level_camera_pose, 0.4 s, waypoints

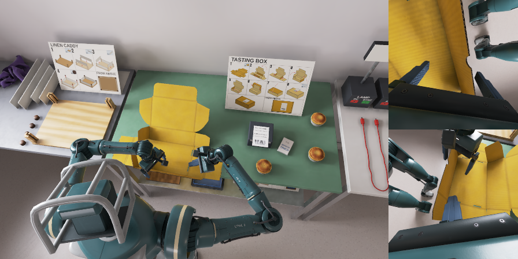R -114 1094 447, -70 71 8, -15 -26 95, 0. L -304 1175 471, 1 100 0, -64 0 -77, 110. Base. Camera 1220, -8 86 50, 100 9 0
R471774362430571508485474595000 L424794368501600500436500423110 B500500500

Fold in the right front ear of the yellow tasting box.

R474777349420554527523486596000 L424805369501600500435500424110
